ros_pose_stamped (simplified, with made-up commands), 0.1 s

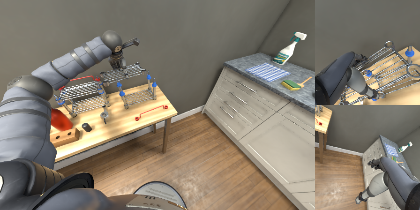R 331 -450 321, 0 0 -100, 99 14 0, 96, tips 15 -12 123, 21 106 124, 4 106 125, -13 107 122, -28 104 102. L 629 345 246, 6 -5 -100, -74 -67 -1, 96, tips 15 13 122, 21 -103 125, 5 -100 126, -12 -100 122, -28 -97 106. Camera 128 19 572, 66 16 -74, 24 -97 0
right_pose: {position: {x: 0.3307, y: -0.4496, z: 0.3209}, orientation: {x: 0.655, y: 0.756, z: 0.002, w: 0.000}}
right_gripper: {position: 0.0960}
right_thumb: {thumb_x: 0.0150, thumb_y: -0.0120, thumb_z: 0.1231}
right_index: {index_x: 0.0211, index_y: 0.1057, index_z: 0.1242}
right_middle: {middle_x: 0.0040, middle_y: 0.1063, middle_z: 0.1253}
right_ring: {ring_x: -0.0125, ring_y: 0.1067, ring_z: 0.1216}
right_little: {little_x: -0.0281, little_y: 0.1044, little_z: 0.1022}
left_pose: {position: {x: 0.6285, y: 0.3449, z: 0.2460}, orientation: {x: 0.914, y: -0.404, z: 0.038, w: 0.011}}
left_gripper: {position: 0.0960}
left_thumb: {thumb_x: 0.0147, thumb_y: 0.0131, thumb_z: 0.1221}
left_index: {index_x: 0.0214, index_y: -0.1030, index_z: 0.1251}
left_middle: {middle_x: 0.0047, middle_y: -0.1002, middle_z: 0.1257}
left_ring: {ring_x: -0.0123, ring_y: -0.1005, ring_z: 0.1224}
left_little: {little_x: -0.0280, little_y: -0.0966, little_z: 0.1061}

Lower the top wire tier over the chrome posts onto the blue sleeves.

right_pose: {position: {x: 0.3303, y: -0.4496, z: 0.3211}, orientation: {x: 0.655, y: 0.756, z: 0.002, w: 0.000}}
left_pose: {position: {x: 0.6563, y: 0.3113, z: 0.2393}, orientation: {x: 0.898, y: -0.439, z: 0.043, w: 0.014}}
left_gripper: {position: 0.0850}
left_thumb: {thumb_x: 0.0128, thumb_y: -0.0377, thumb_z: 0.1214}
left_index: {index_x: 0.0203, index_y: -0.0682, index_z: 0.1287}
left_middle: {middle_x: 0.0047, middle_y: -0.0730, middle_z: 0.1224}
left_ring: {ring_x: -0.0111, ring_y: -0.0889, ring_z: 0.1239}
left_little: {little_x: -0.0287, little_y: -0.0961, little_z: 0.1068}
